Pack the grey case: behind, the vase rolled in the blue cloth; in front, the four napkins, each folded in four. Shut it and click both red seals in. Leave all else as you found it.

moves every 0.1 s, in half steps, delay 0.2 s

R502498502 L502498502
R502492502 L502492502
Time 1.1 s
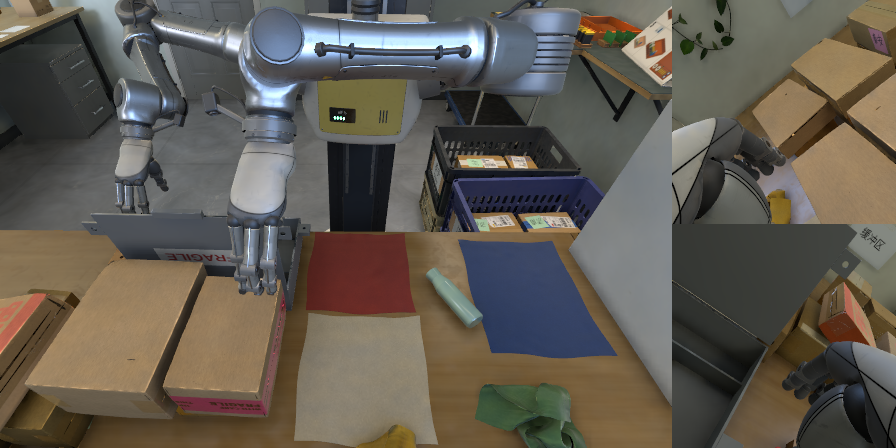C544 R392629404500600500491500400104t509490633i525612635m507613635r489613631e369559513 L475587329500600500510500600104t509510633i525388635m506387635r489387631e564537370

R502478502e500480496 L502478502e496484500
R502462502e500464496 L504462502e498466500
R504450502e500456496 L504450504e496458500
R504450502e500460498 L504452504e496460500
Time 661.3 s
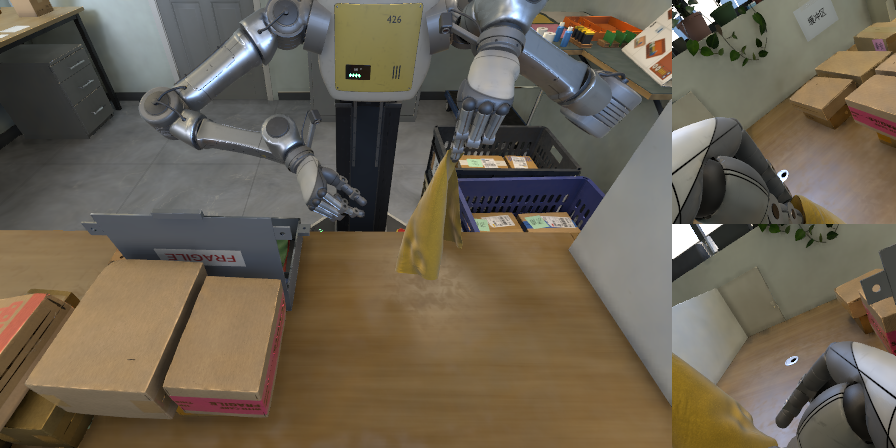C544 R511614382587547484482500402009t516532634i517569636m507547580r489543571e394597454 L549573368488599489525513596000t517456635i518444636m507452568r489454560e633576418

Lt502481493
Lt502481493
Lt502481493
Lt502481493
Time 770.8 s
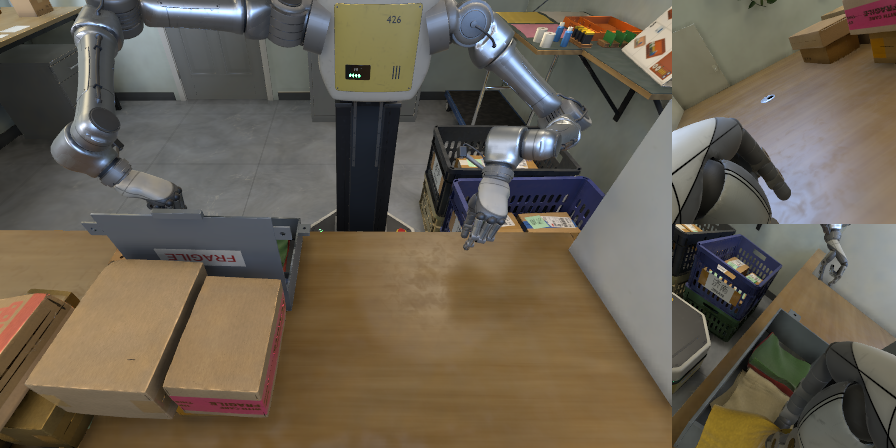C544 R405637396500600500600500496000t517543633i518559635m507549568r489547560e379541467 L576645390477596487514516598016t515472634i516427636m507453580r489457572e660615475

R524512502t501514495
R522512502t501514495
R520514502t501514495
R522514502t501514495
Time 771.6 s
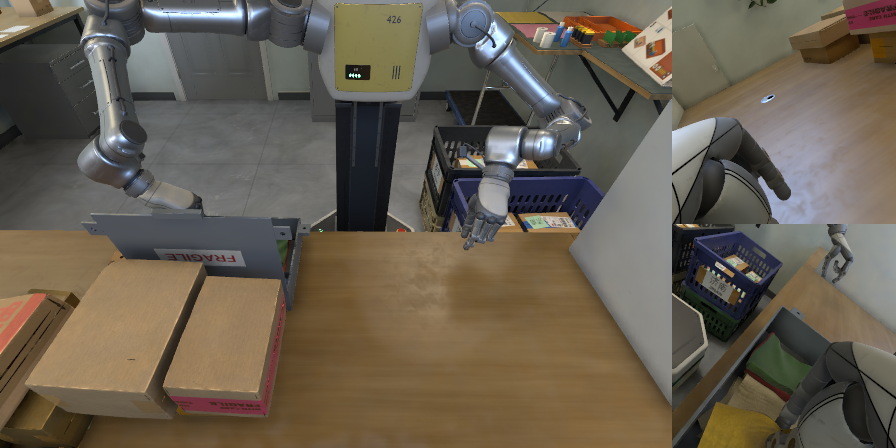C544 R414644395500600500600500496000t517543633i518559635m507549568r489547560e380544463 L576645390477596487514516598016t515472634i517427636m507453580r489457572e660615475

R508506502t501514495
Rt501514495
Rt501514495
Rt501514495
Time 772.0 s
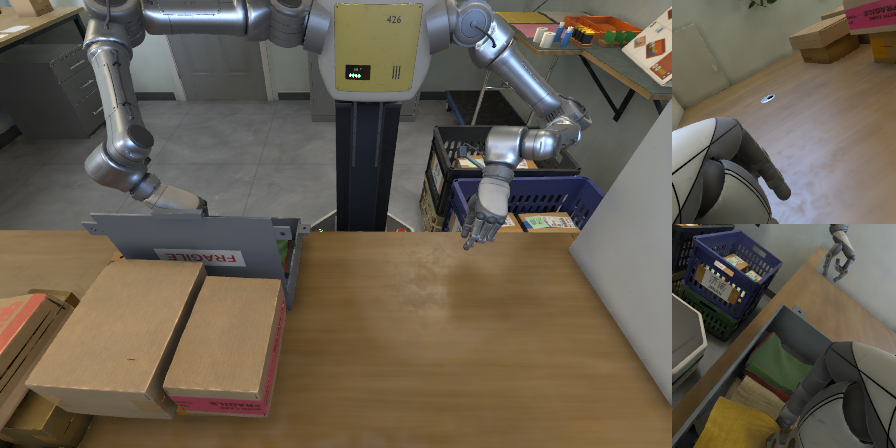C544 R416645395500600500600500496000t517543633i518559635m507549568r489547560e380544463 L576645390477596487514516598016t515472634i517427636m507453580r489457572e660615475

Rt501514495
Rt501514495
R502498502t501514495
R504500502500502500500t501514495
R506504502t501514495
R508508502500504500500t501514495
R512508502500506500500t501514495
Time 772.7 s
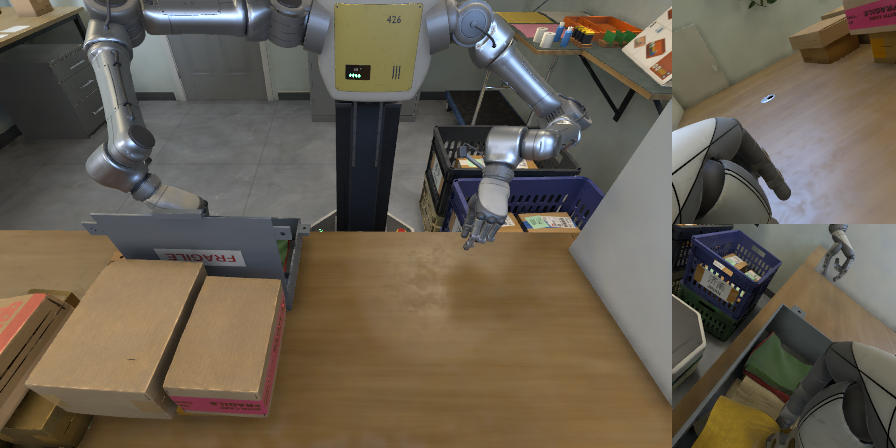C544 R417646396500600500600500495000t517543633i518559635m507549568r489547560e380545463 L576645390477596487514516598016t515472634i517427636m507453580r489457572e660615475

R514510502500506500500t501514495e504500492
R514510500498506500500t501514495e506498488
R514510500498504500500t501514495e504502492
R514508502500504500500t501514495
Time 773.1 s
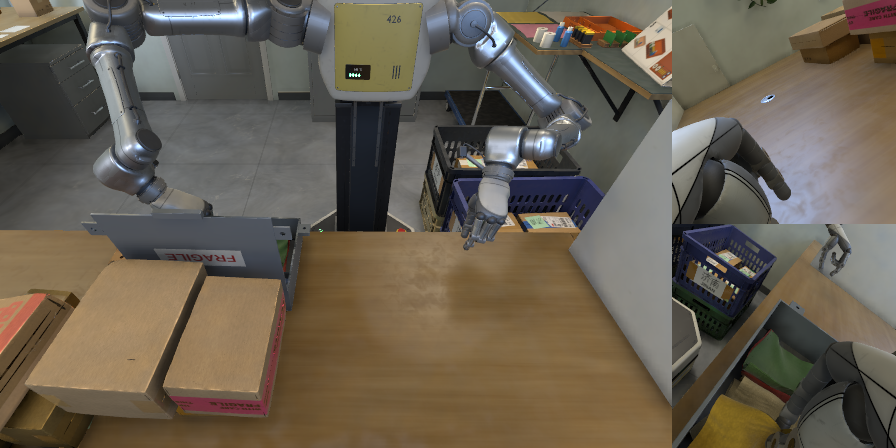C544 R419649395500600500600500491000t517543633i518559635m507549568r489547560e381545461 L576645390477596487514516598016t515472634i516427636m507453580r489457572e659615475

R514508502500506500500t501514495
R514510502500506500500t501514495
R516510502500506500500t501514495
R516508502500506500500t501514495
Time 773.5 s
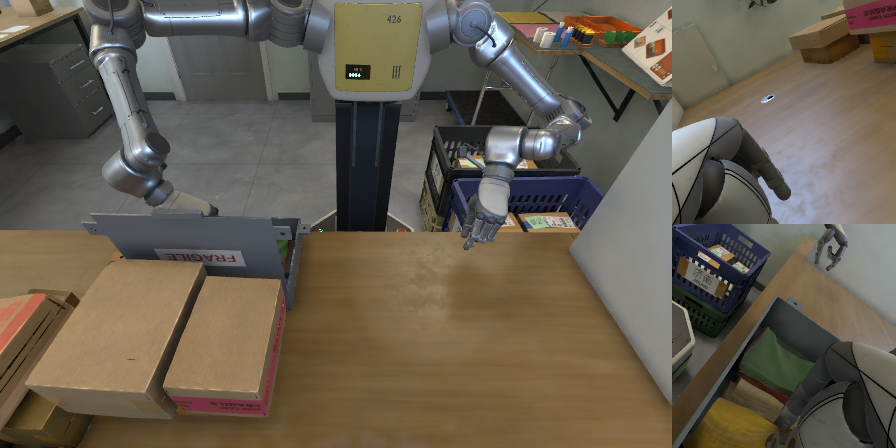C544 R422651395500600500599500487000t517543633i518559635m507549568r489547560e381546460 L576645390477596487514516598016t515472634i517427636m507453580r489457572e659615475

R516508502498506500500t501514495
R516508500498506500500t501514495
R516508500500506500500t501514495
R518506502500506500500t501514495
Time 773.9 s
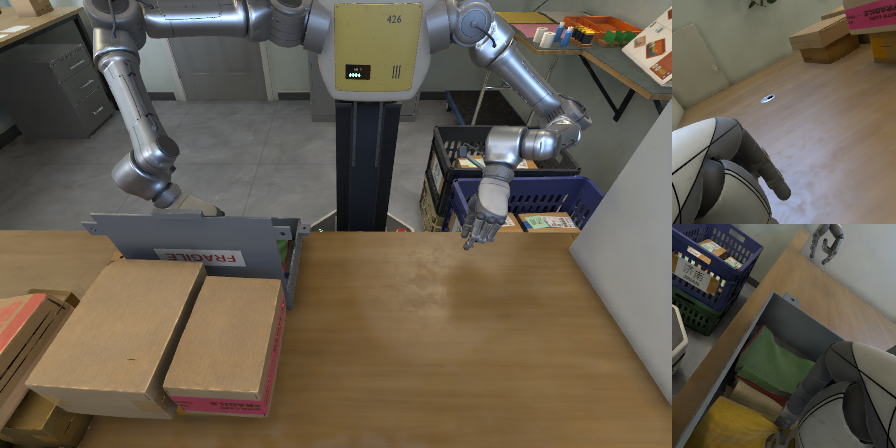C544 R425653395500600500598500482000t517543633i518559635m507549568r489547560e381546460 L576645390477596487514516598016t515472634i516427636m507453580r489457572e659615475

R518504502500506500500t501514495
R516502502498506500500t501514495
R516502502t501514495
R518502500500502500500t501514495
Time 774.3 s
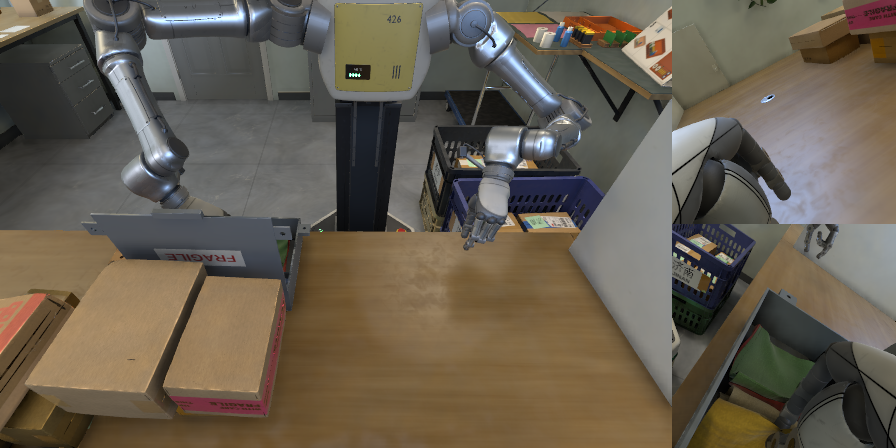C544 R429655395500600500598500478000t517543633i518559635m507549568r489547560e382546459 L576645390477596487514516598016t515472634i516427636m507453580r489457572e659615475

R520502500500502500500t501514495
R518500500500502500500t501514495
R516500502500502500500t501514495e508498486
R514500502500502500500t501514495e508494488
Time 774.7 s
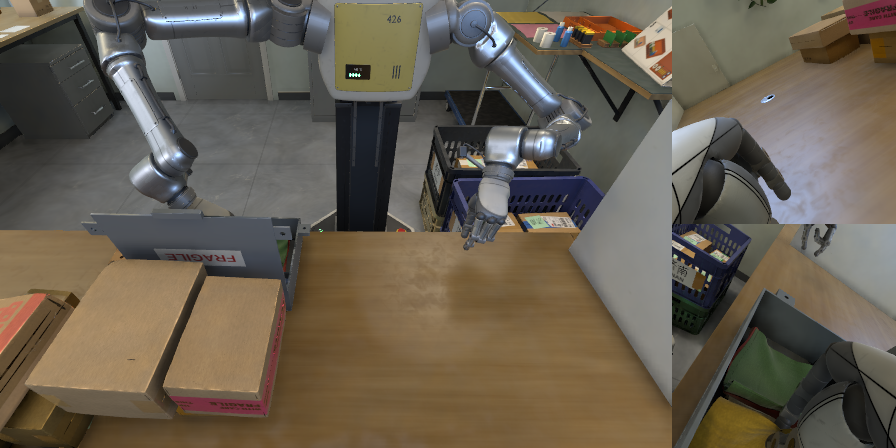C544 R432656395500600500597500476000t517543633i518559635m507549568r489547560e383546457 L576645390477596487514516598016t515472634i516427636m507453580r489457572e659615475

R510498502t501514495
R506498502500502500500t501514495
Rt501514495
Rt501514495
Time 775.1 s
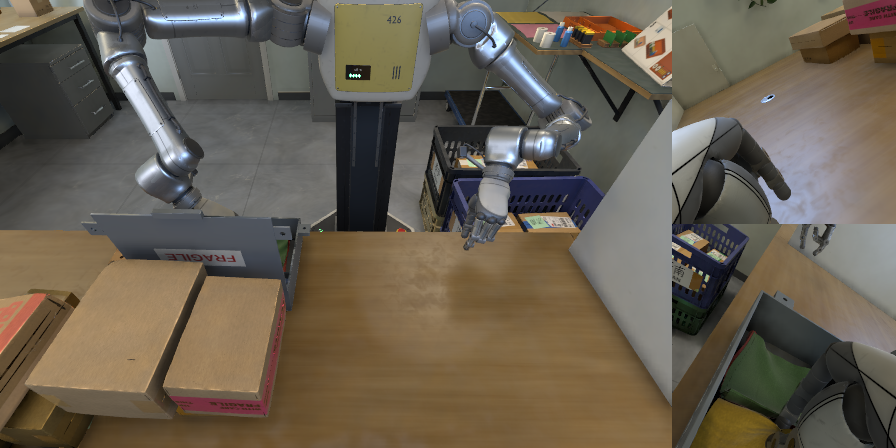C544 R435656395500600500597500475000t517543633i518559635m507549568r489547560e384545456 L576645390477596487514516598016t515472634i517427636m507453580r489457572e660615475

Rt501514495
Rt501514495
Rt501514495
R500496500t501514495
R502496496500496500500t501514495
R502496494500494500500t501514495
R504494496500496500500t501509497i502490497m500500502r500499503
R506494498t499500500i500499500m500499508r500497507
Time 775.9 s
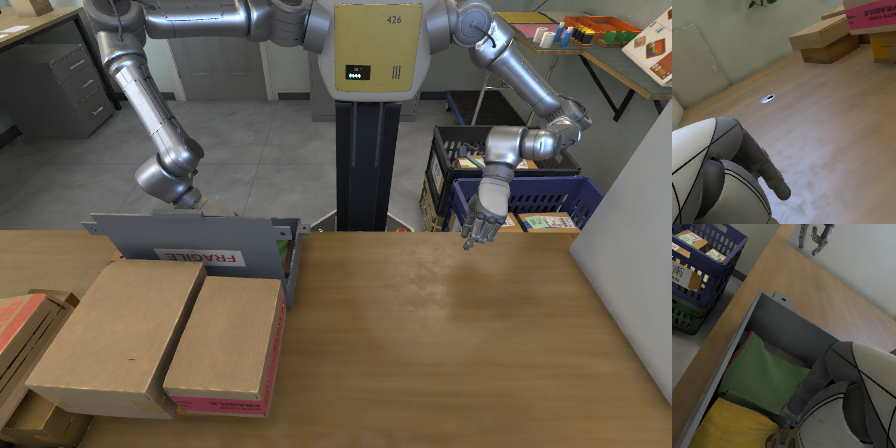C544 R435656394500600500597500477000t517543633i518559635m507549568r489547560e384546455 L576645390477596487514516598016t515472634i517427636m507453580r489457572e660615475

R508494500500498500500t499494501i499505501m500500508r500498507
R508494500i499504501m500499505r500499506
R510492500t499492500i499507500m500500502r500500505
R510492500t500498500i500502500m500500502
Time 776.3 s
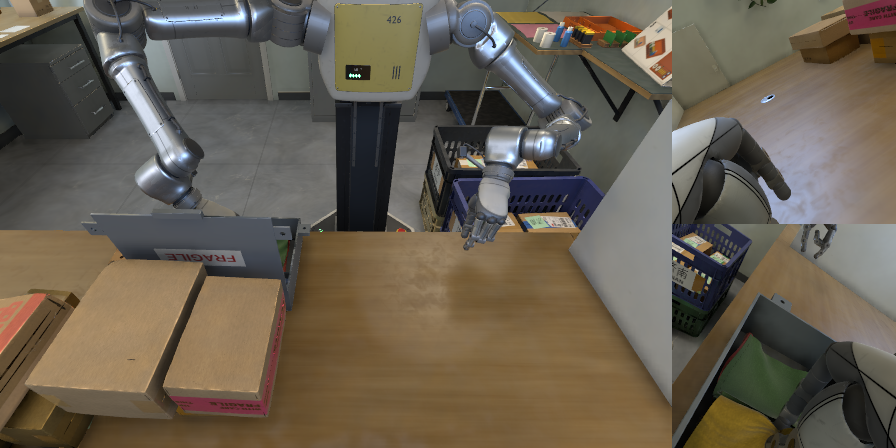C544 R436655393500600500598500478000t517540634i517562635m507548575r489544568e385546454 L576645390477596487514516598016t515472634i517427636m507453580r489457572e660615475

R510492502t500497500i500504500m500500502
R508492502t499495500i499506500m500500502
R508492500t499494500i499506500m500500502
R508492500t500499500i500501500
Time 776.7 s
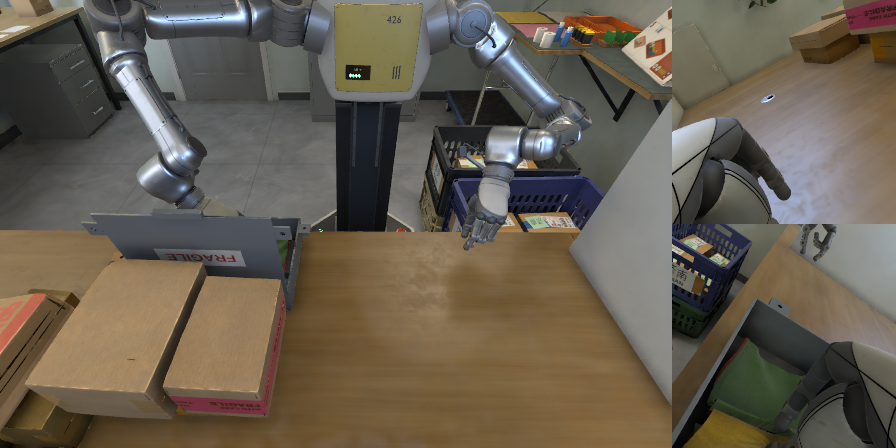C544 R438654393500600500598500478006t516535634i517567636m507548578r489544572e385545454 L576645390477596487514516598016t515472634i516427636m507453580r489457572e660615475

R508492502t500498500i500502500m500499501
R508492502
R508490502
R508490502
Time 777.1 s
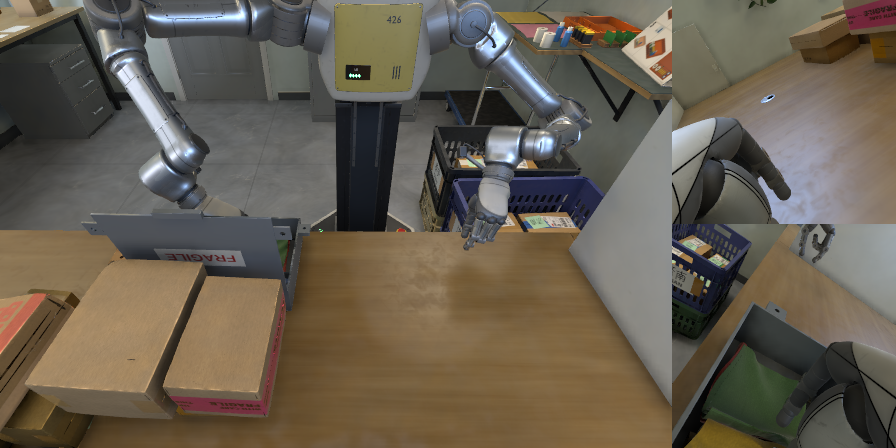C544 R439652393500600500598500478012t515531634i517571635m507547580r489544572e385544453 L576645390477596487514516598016t515472634i516427636m507453580r489457572e660615475

R508492500t500499500
R506492502
R504494502
hold
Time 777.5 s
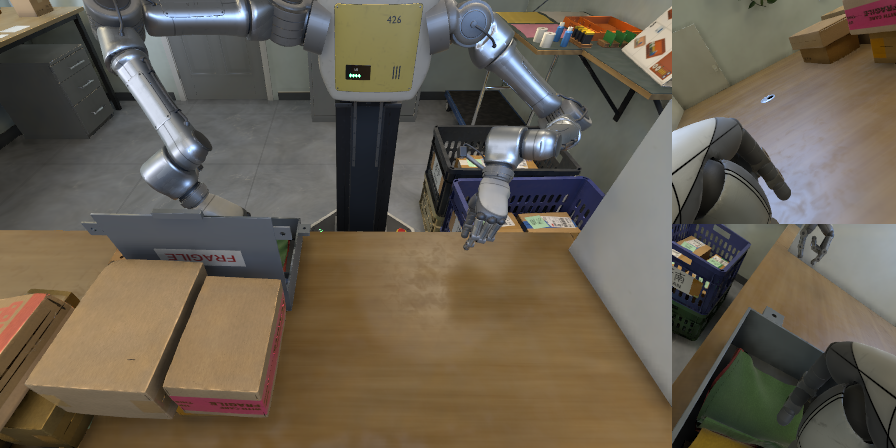C544 R441651392500600500598500478014t515529634i516572635m507547580r489544572e385543453 L576645390477596487514516598016t515472634i516427636m507453580r489457572e660615475

hold
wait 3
R500500502
hold
hold
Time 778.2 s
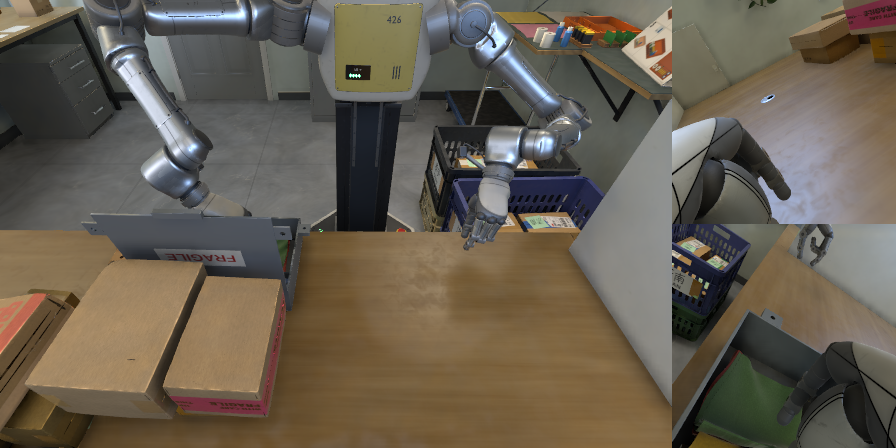C544 R441650392500600500598500478014t515529634i516572635m507547580r489544572e385543453 L576645390477596487514516598016t515472634i516427636m507453580r489457572e660615475

hold
R500494502
R502492502498502500500
R502486502
R502482502500502500500e504484498
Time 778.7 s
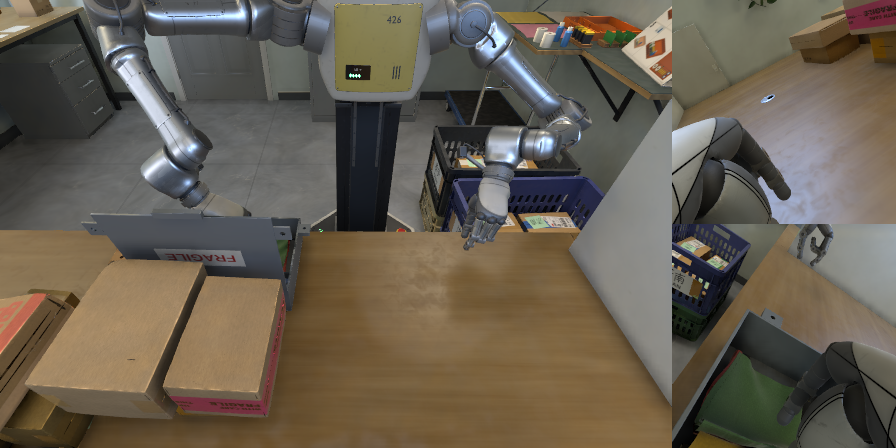C544 R441650392500600500598500478014t515529634i516572635m507547580r489544572e385542454 L576645390477596487514516598016t515472634i516427636m507453580r489457572e660615475

R502476502500504500500e502482502
R502474502500504500500e500486504
R502470502500504500500
R500468502500506500500
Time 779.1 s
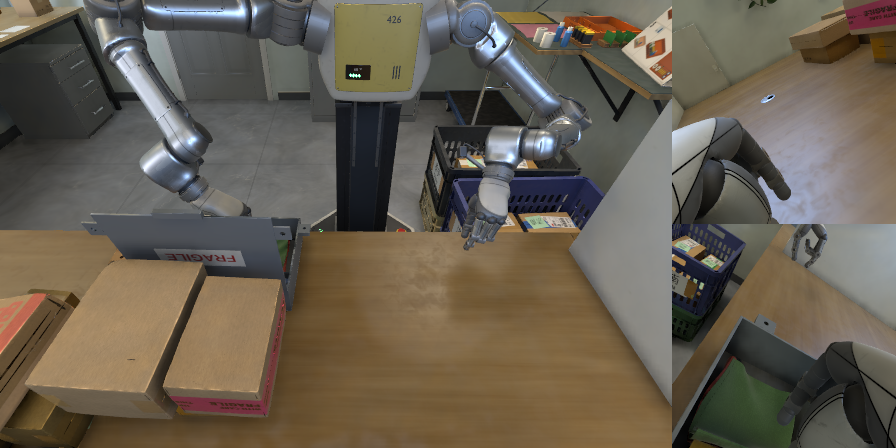C544 R441645392500600500597500476014t515529634i516572635m507547580r489544572e385539455 L576645390477596487514516598016t515472634i516427636m507453580r489457572e660615475

R498468502500510502500
R494466504502516504500
R486462506502518504500
R478460508502520506500
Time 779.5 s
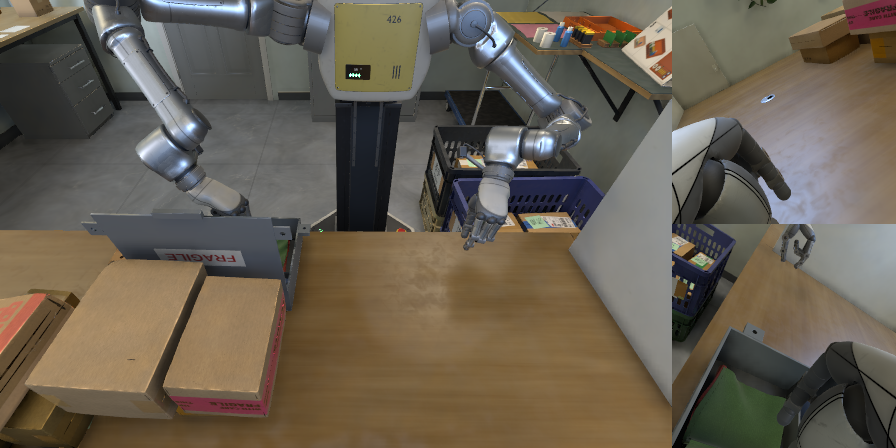C544 R441639393499600500595501468014t515529634i516572635m507547580r489544572e385534458 L576645390477596487514516598016t515472634i517427636m507453580r489457572e659615475

R468458510502522506500
R462456512502522506500e492468540
R460458512504518504500e492474538
R464464510502516504500
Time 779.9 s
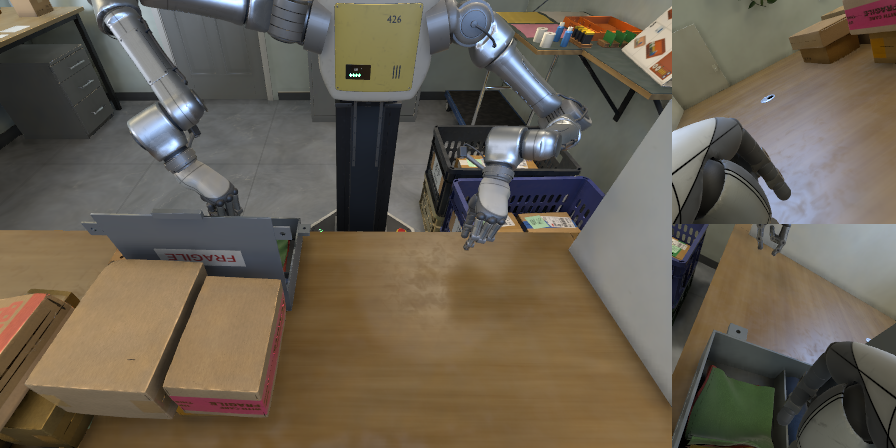C544 R434630394495600502588506454014t515529634i516572635m507547580r489544572e383527467 L576645390477596487514516598016t515472634i517427636m507453580r489457572e660615475

R472472508502512504500
R480480508502508504500
R488488504
hold
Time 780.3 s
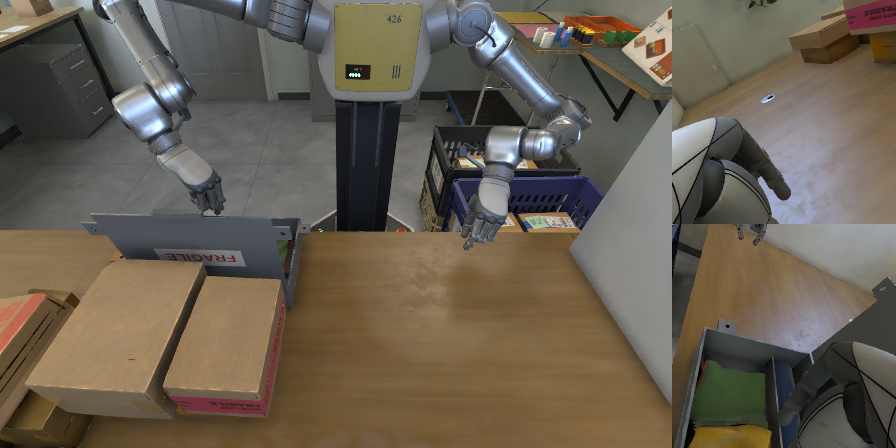C544 R427624396493600505583508446014t515529634i516572635m507547580r489544572e381524474 L576645390477596487514516598016t515472634i516427636m507453580r489457572e659615475

R500498502500500500500
hold
hold
R500500502498504500500
R498502500498508500500
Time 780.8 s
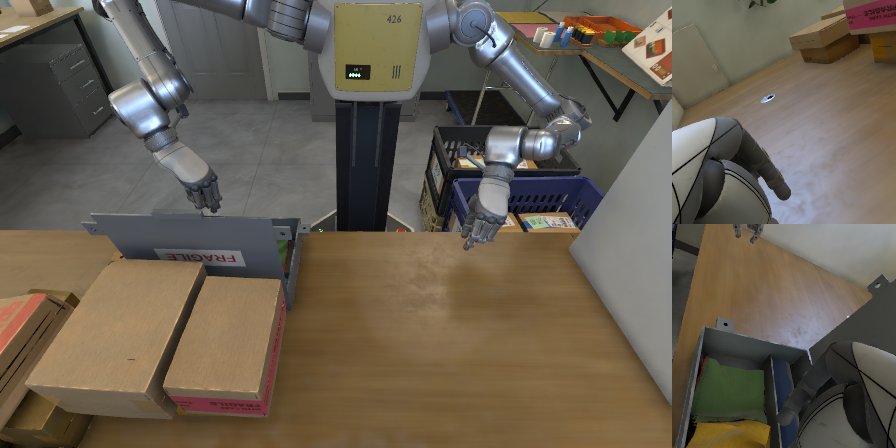C544 R427623396493600505583509445014t515529634i516572635m507547580r489544572e381524474 L576645390477596487514516598016t515472634i516427636m507453580r489457572e659615475

R494504500496514500500
R492506500494518500500t500501500i500499500e492514514
R490510500492522498500e488522520
R488514500492526498500e488522520
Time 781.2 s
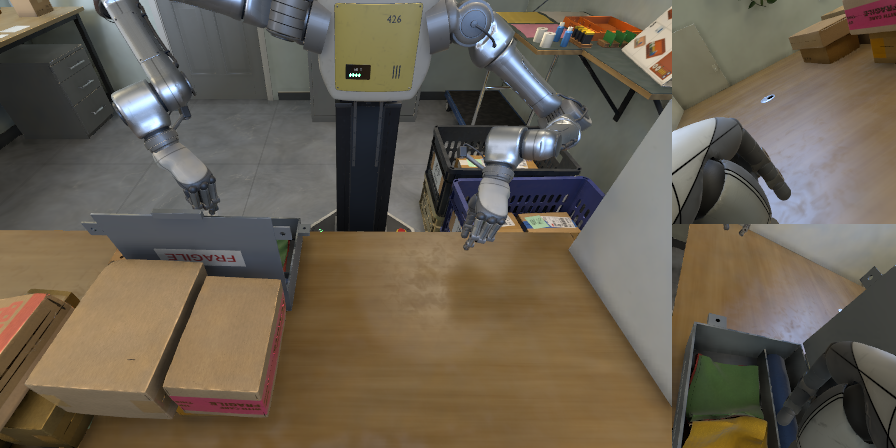C544 R425625396493600503578507437014t515529634i516572635m507547580r489544572e380525477 L576646390477596487514516598016t515472634i516427636m507453580r489457572e659615475

R490514498492526500500
R490514498490526500500t500501500
R490514498490526498500
R490516498490526498500t500501500i500499500
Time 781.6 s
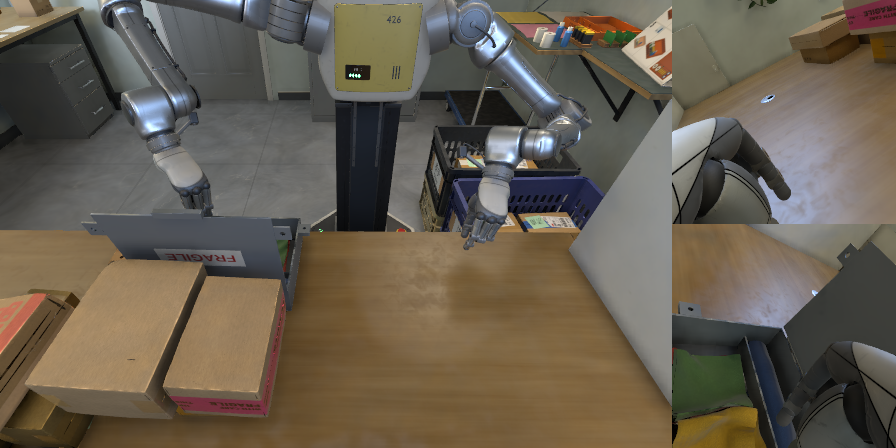C544 R423628395494600499564503423013t515530634i517571635m507547580r489544572e377530481 L576645390477596487514516598016t515472634i516427636m507453580r489457572e660615475

R490518498490526498500t500504499i500496499r500500499
R492518498492526498500t500501500i500499500r500499500
R492518496492526500500t500503499i500497499
R494518494492526500500t500507498i501493498m500500497r500500497
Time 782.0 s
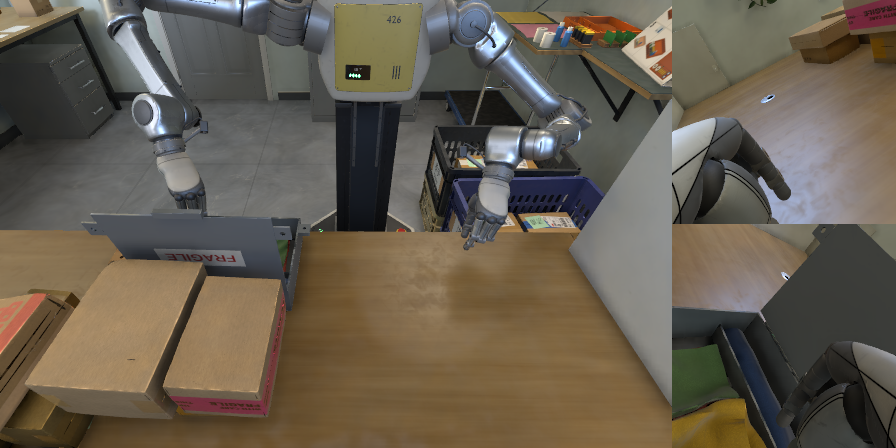C544 R421632394494600494548498412009t516533634i517569635m507547580r489544571e375536484 L576645390477596487514516598016t515472634i516427636m507453580r489457572e660615475

R494518494494528502500t500499500i499500500m499500500r500501500
R494520494494528502500t500502500i500498500m499500500r500500499
R494522494496526504500t499496501i499504501m500500502r500500502
R496522494496526504500t500501500i500499500r500500501
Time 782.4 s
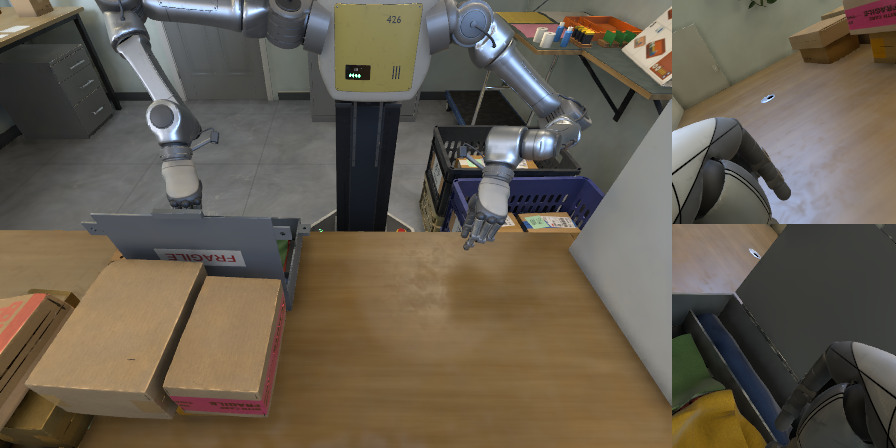C544 R419637392491599491529494404006t516535633i517566635m507547579r489544570e374542483 L576645390477596487514516598016t515472634i516427636m507453580r489457572e660615475

R496522494496526504500t500498501i500502501
R496526494496526504500
R494526492496528504500t500502500i500498500
R496526492496526504500t500500501i499500500
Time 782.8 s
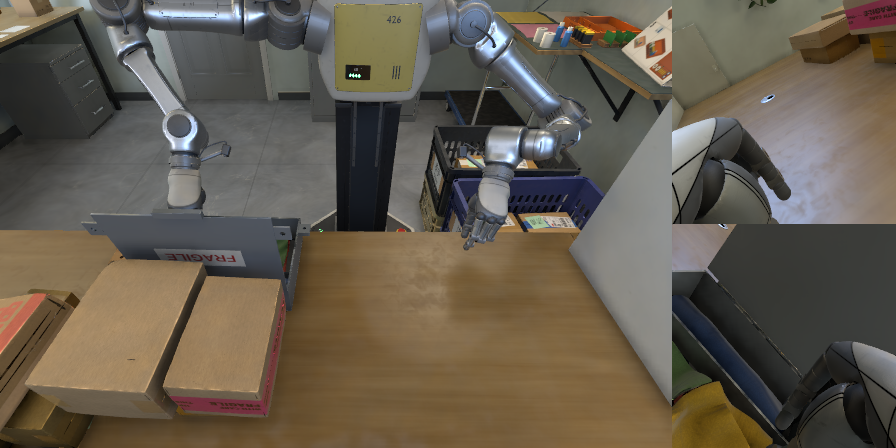C544 R417642390487599491510492401008t516533634i517568635m507547580r489544571e374547479 L576645390477596487514516598016t515472634i516427636m507453580r489457572e660615475

R498526494498524504500t500499500i500501500
R498522494498520504500t500499500i500501500
R498516496498516504500
R500510498498512502500e508510478
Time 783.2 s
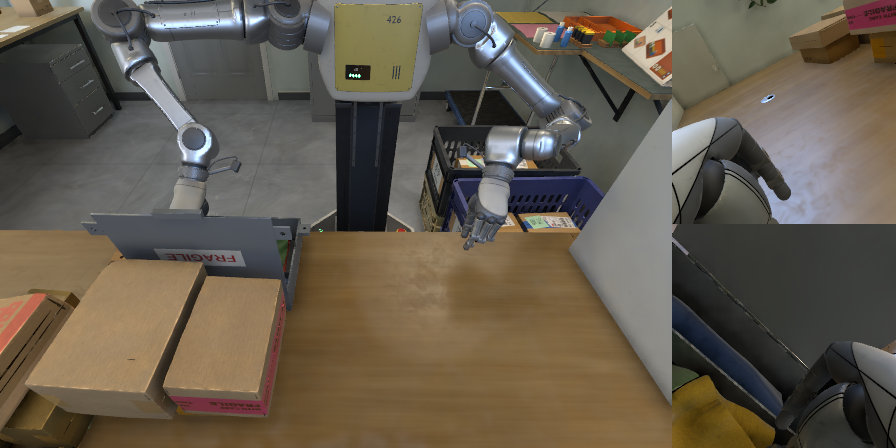C544 R416648389483598492492491401008t516533634i517568635m507547580r489544571e375554473 L576645390477596487514516598016t515472634i516427636m507453580r489457572e660615475

R500504500e504500486
Re502500494
hold
hold
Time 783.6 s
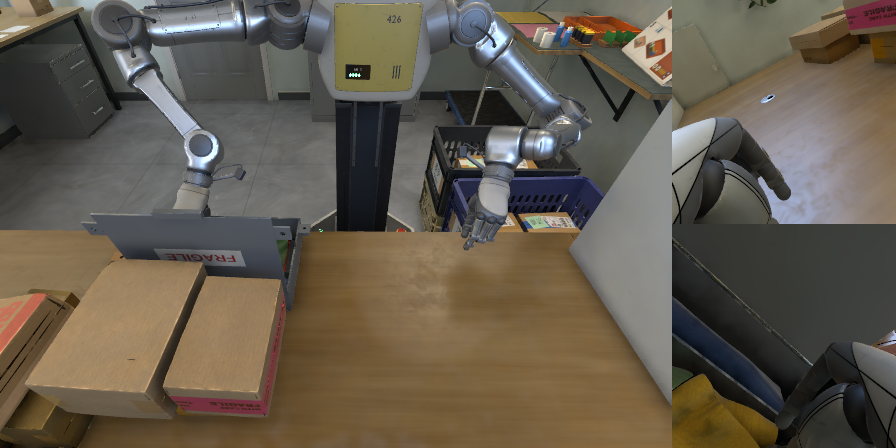C544 R416650388482598492487490401008t516534634i517568635m507547580r489544571e376555471 L576646390477596487514516598016t515472634i516427636m507453580r489457572e659615475

hold
hold
R502502502
R500504502
R500508500
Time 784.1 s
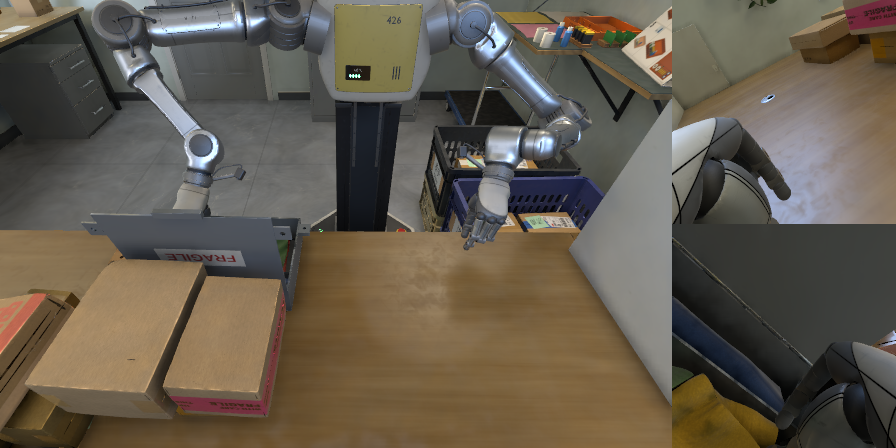C544 R416650388482598492487490401008t516534634i517568635m507547580r489544571e376555471 L576645390477596487514516598016t515472634i516427636m507453580r489457572e660615475

R500510500
R500514500
R500516500
R500516500
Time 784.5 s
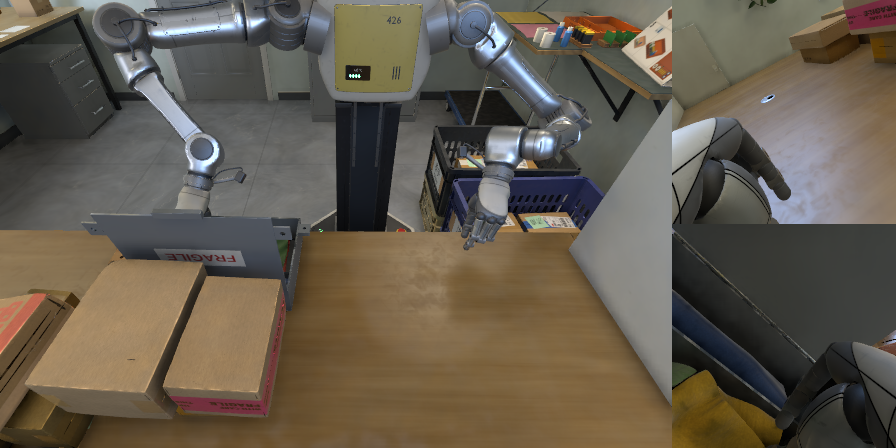C544 R416653388482598492487490401008t516534634i517568635m507547580r489544571e376557470 L576645390477596487514516598016t515472634i516427636m507453580r489457572e660615475

R500514498
R500516498
R500516500
R498514500
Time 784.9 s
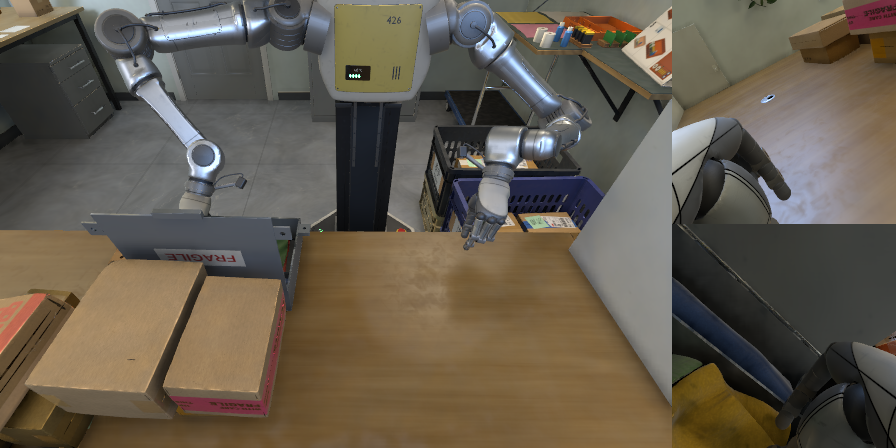C544 R416657387482598492487490401008t516534634i517568635m507547580r489544571e377560469 L576645390477596487514516598016t515472634i516427636m507453580r489457572e660615475

R500512500
R500508500
R500504500
R500502500
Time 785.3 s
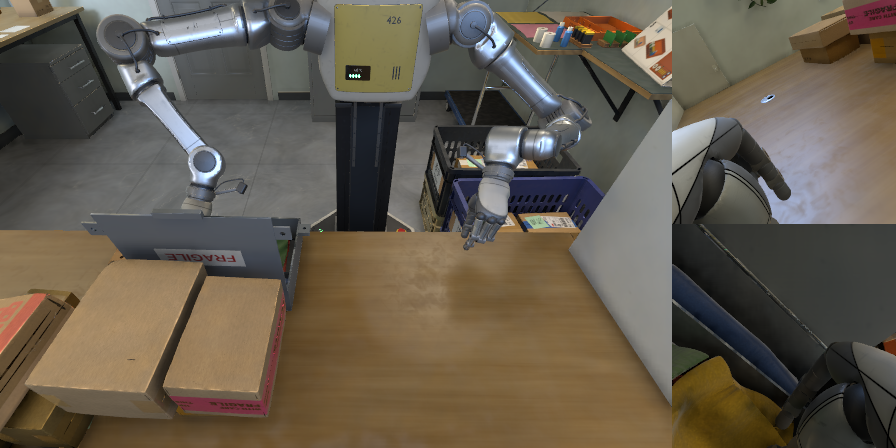C544 R415660387482598492487490401008t516534634i517568635m507547580r489544571e377562468 L576645390477596487514516598016t515472634i516427636m507453580r489457572e660615475

hold
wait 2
Rt500503500i500497500
R500500502t500505499i500495499m500500499r500500499
Rt501510497i501490497m500500497r500500497
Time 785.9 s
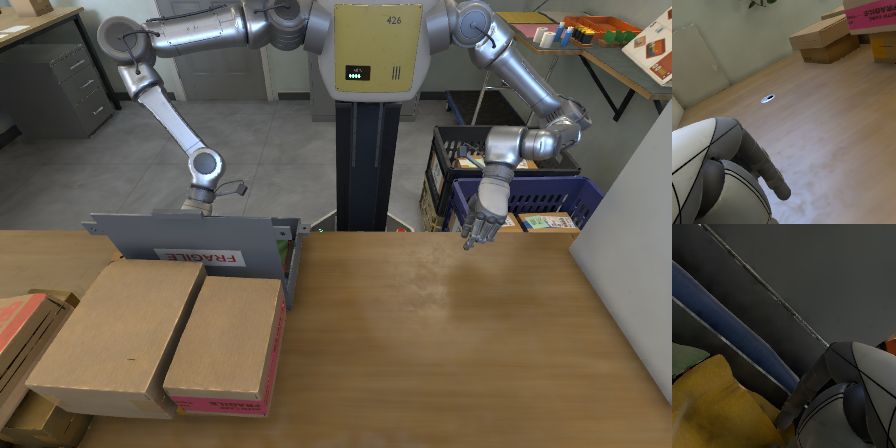C544 R415660386482598492487490401007t516534634i517567635m507547580r489544571e377562468 L576645390477596487514516598016t515472634i516427636m507453580r489457572e660615475

Rt501514496i502487496m500500496
Rt501511497r500500497
Rt500507498i501494498m500500497r500500497
Rt500507498m500500497r500500497
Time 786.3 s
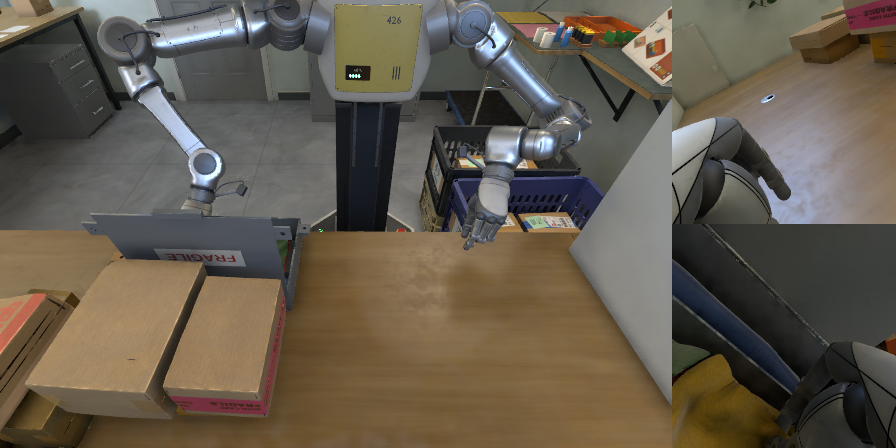C544 R415660386482598492487490401000t517542632i518558633m507547577r489544569e377562468 L576645390477596487514516598016t515472634i517427636m507453580r489457572e660615475

Rt500505499i501495499m500500497r500500497
Rt500508497i501493497m500500497r500501497
Rt500509497i501491497m500500497r500501497
Rt500510497m500500497r500501497
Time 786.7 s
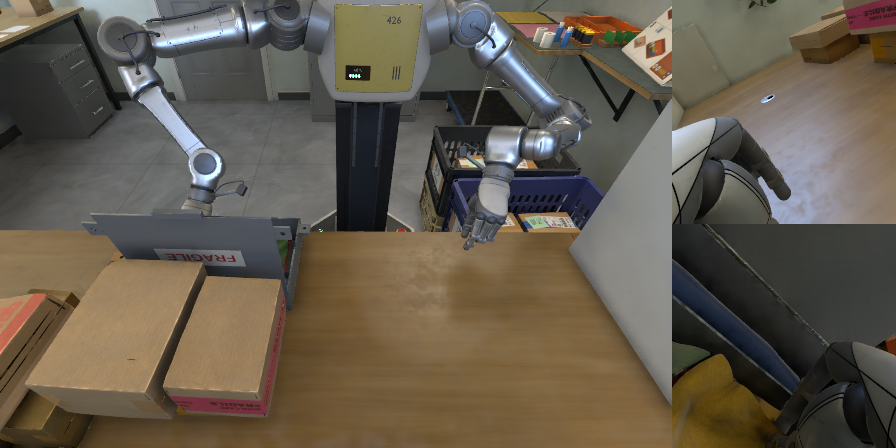C544 R415660387482598492487490401000t517543633i518559634m507547573r489544565e377562468 L576645390477596487514516598016t515472634i517427636m507453580r489457572e660615475

Rt500509497m500500497
Rt501510497m500501497r500501498
Rt501510497i502491497
Rt501510497m500501499r500501499
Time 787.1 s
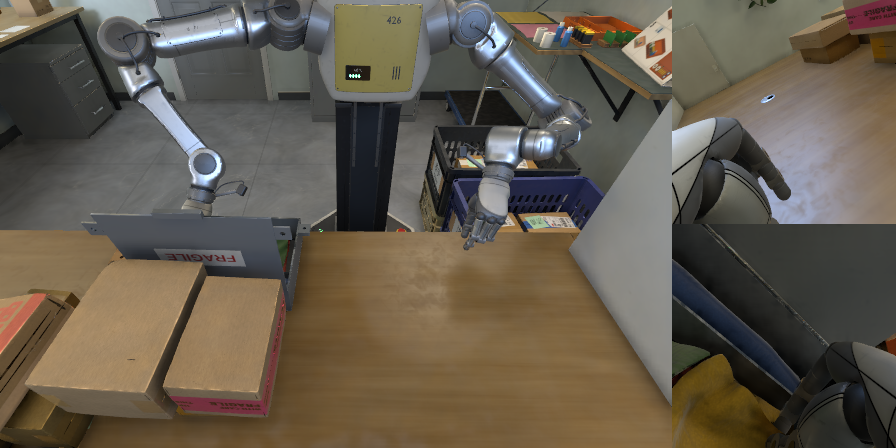C544 R415660387482598492487490401000t517543633i518558634m507547569r489545561e377562468 L576645390477596487514516598016t515472634i517427636m507453580r489457572e660615475

Rt501510496i502490496
Rt500511496
Rt501511496
Rt501511496
R502496500t500511496
R502494500500498500500t500511496
R500492498500496500500t500511496
R498490498498494500500t500511496
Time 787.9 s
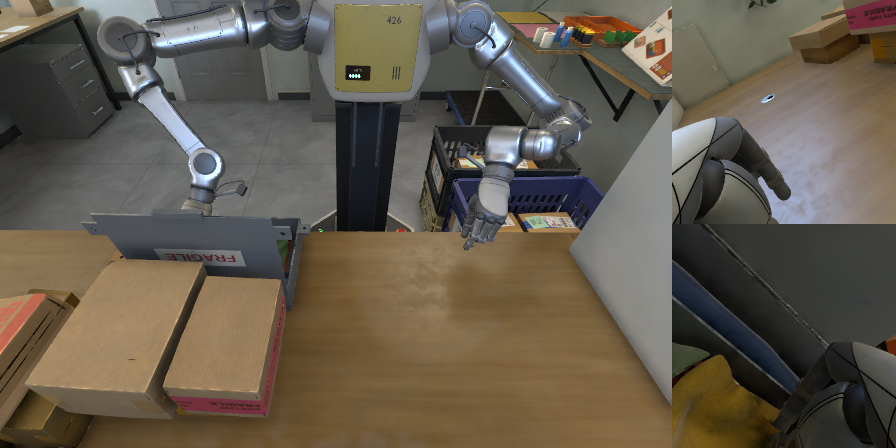C544 R415660386482598492488490401000t517543633i518559634m507548568r489546560e377562468 L576645390477596487514516598016t515472634i517427636m507453580r489457572e660615475

R500490496498494500500t500511496
R500490496498494502500t500511496
R500488496498494500500t500511496
R500490498500494500500t500511496
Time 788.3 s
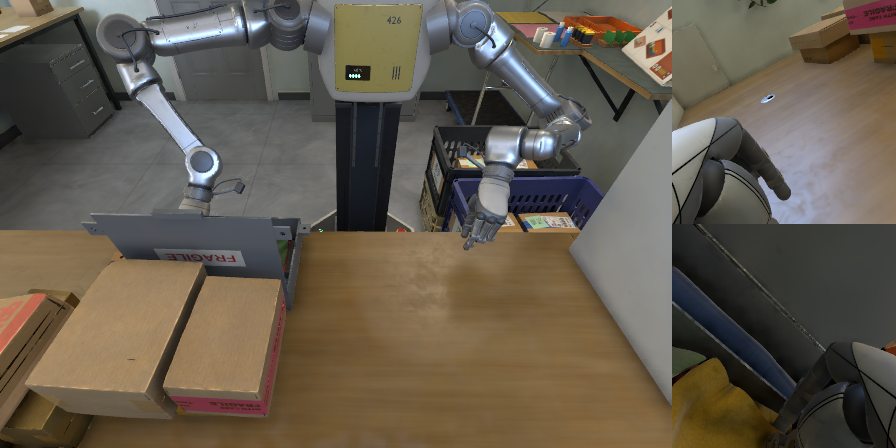C544 R415658385481598490492489401000t517543633i518559634m507548568r489546560e377561469 L576645390477596487514516598016t515472634i516427636m507453580r489457572e660615475

R500490498500496500500t500511496
R500492500t500511496
R500494500498498500500t500511496
R500496500t500511496
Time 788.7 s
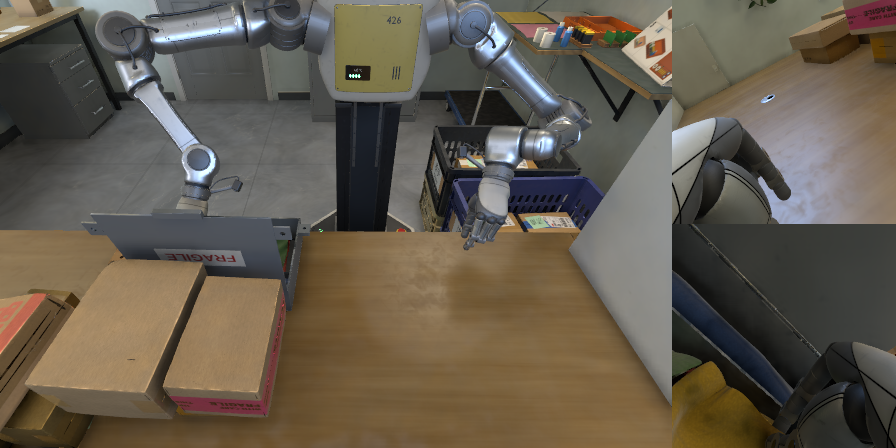C544 R415657384482598490495488401000t517543633i518559634m507548568r489546560e377560470 L576645390477596487514516598016t515472634i517427636m507453580r489457572e660615475

Rt500511496
Rt500511496
Rt500511496
Rt500511496
R500498502500498500500t500511496
R500498500t500511496
R500498500500496500500t500511496
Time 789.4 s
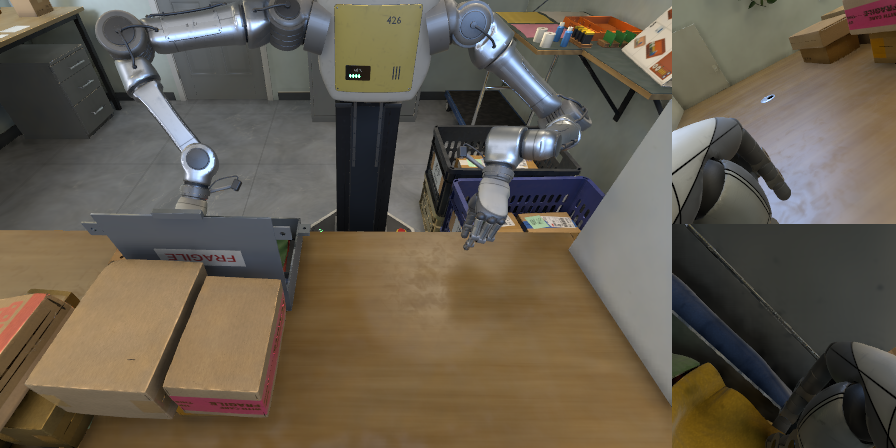C544 R415656384482598489496488401000t517543633i518559634m507548568r489546560e376560470 L576645390477596487514516598016t515472634i516427636m507453580r489457572e660615475

R500496498500494500500t500511496
R498496496498492500500t500511496
R498496496498492500500t500511496
R498498496498492500500t500511496
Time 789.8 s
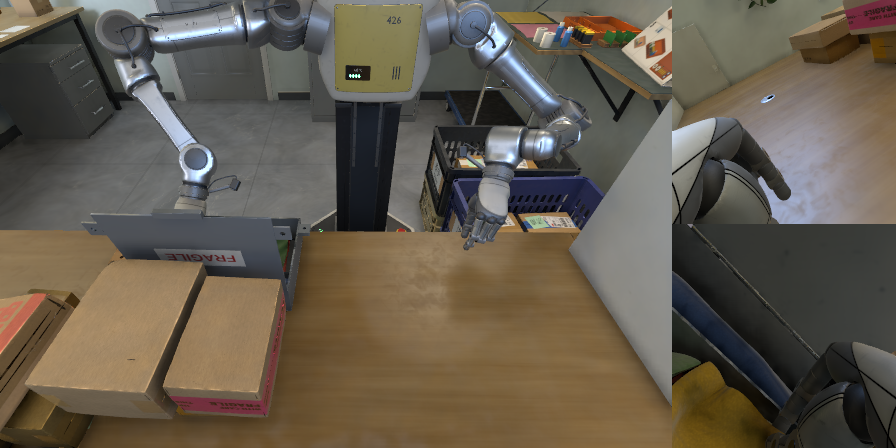C544 R415656383482598488499488401000t517543633i518559634m507548568r489546560e376559470 L576645390477596487514516598016t515472634i516427636m507453580r489457572e660615475

R498496496498490500500t500511496
R498496496500492500500t500511496
R498498498500492500500t500511496
R498498498t500511496
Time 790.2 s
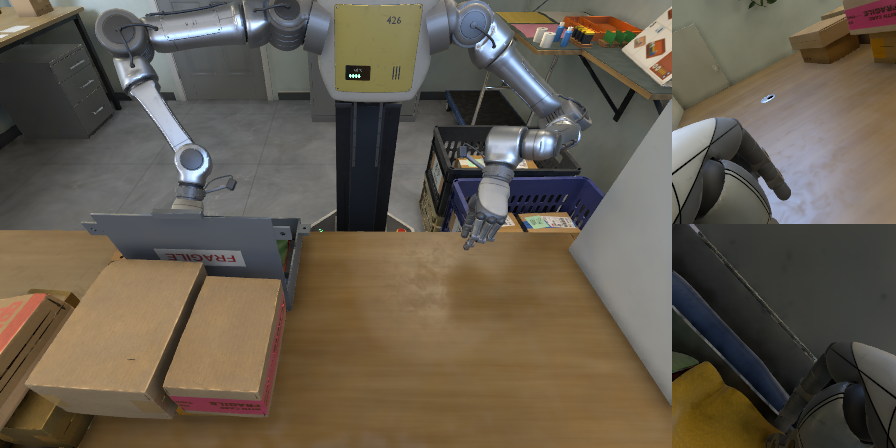C544 R414656382483598486506487401000t517543633i518559634m507548568r489546560e376559471 L576645390477596487514516598016t515472634i517427636m507453580r489457572e660615475

R498498500498496500500t500511496
R500496500t500511496
Rt500511496
Rt500511496
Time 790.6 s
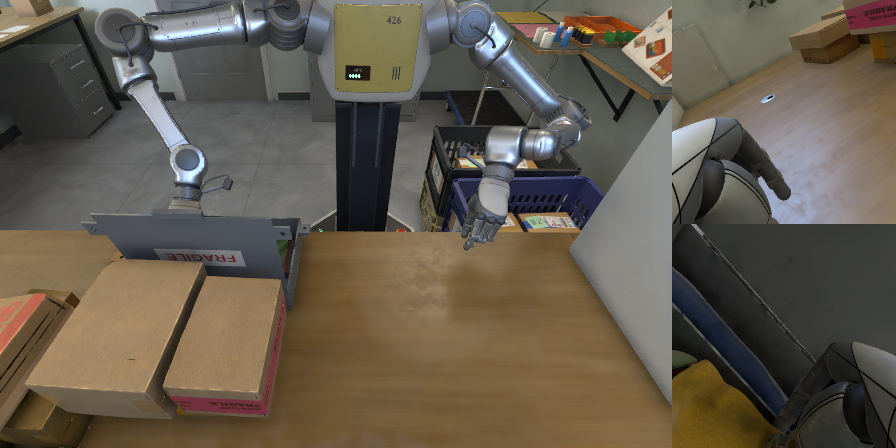C544 R414656381483597485510486401000t517543633i518559634m507548568r489546560e376559472 L576645390477596487514516598016t515472634i516427636m507453580r489457572e660615475

Rt500511496
Rt500511496
Rt500511496
R500496504t500511496
R500494504t501508497i501492497m500500501r500500502
R502492504t500502499i500498499m500498504r500499506
R502492504t499493501i499506501m500497508r500497508
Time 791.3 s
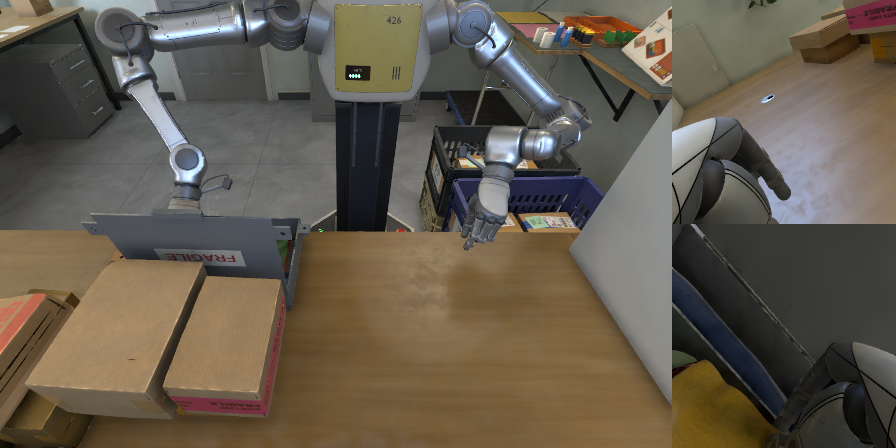C544 R413655382484597485510486401000t517543633i518559634m507549568r489546560e376559472 L576645390477596487514516598016t515472634i516427636m507453580r489457572e660615475

R502494504t498492501i498508501m499499506r500499506
R502496504t498492501i498508501m499500504r500499505
Rt499496501i499503501m500500502r500499504
Rt500499500m500500502
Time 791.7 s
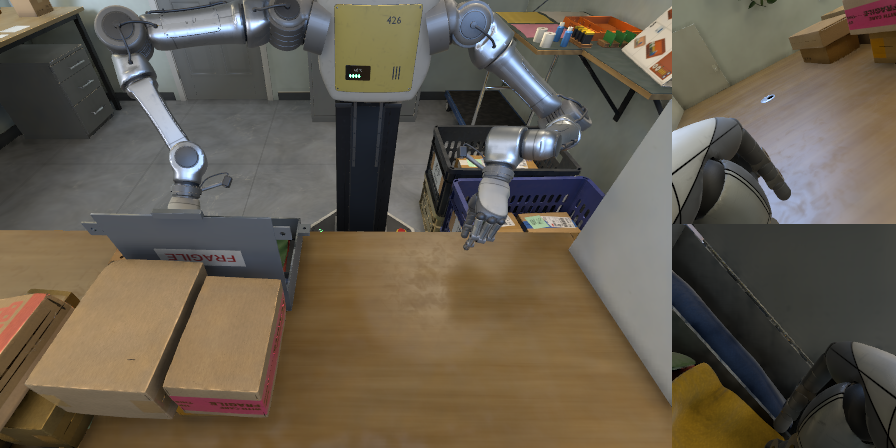C544 R414654382484597485510486401005t516535634i517566635m507546576r489544569e376558473 L576645390477596487514516598016t515472634i516427636m507453580r489457572e660615475

Rm500500502r500500501
Rm500500502
R500496502m500501502
R500494502m500501502
R502492502
